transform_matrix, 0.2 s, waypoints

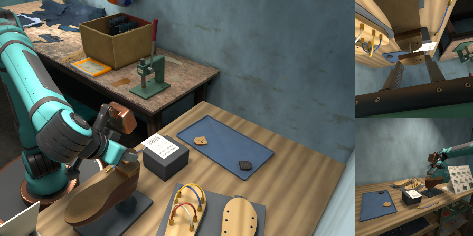R 618 151 205, -21 66 -72, -95 -31 0, 46. Camera 1149 -90 743, -64 49 -59, 59 81 3
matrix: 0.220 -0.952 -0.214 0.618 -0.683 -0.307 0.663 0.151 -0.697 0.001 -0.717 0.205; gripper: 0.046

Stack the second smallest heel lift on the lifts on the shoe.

matrix: 0.220 -0.951 -0.215 0.619 -0.683 -0.308 0.662 0.148 -0.696 0.001 -0.718 0.195; gripper: 0.036
